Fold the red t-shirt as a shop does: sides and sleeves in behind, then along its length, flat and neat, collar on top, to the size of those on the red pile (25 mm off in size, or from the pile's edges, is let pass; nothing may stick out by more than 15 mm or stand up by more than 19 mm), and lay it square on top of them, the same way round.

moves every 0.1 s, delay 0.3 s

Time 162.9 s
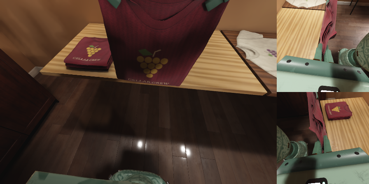C553 R532516317430567523513480597008e612493245 L484518323574567504487520403008e392486270 E506553

R495495460498500500500e513514490 L495496460498501500500e481514491
R495496463498500500500e510513493 L495497463498501501500e484514493
R495497468498499500500e508511494 L495497468498500501500e487512495
R496498473498499501500e506510496 L497499473498500500500e490510496
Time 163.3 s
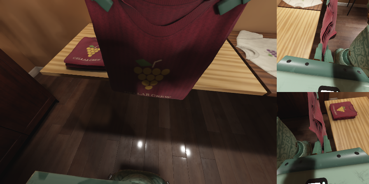C553 R530514301429567522513482598008e618499240 L482515308574567503488518402008e383491265 E506553

R497498477e505509497 L498499477e492510498
R498499480e505508499 L498499480e493511500
R498500483e504508500 L497500483e494510501
R498499485e503505500 L498500485e495508500
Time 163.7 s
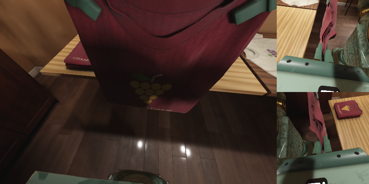C553 R528513287429567520513484598008e622504237 L480515294574567501488515402008e377496262 E506553

R498499488 L498500488e498505500
R499500492 L499499492e498503500
Le500502501
R500499498
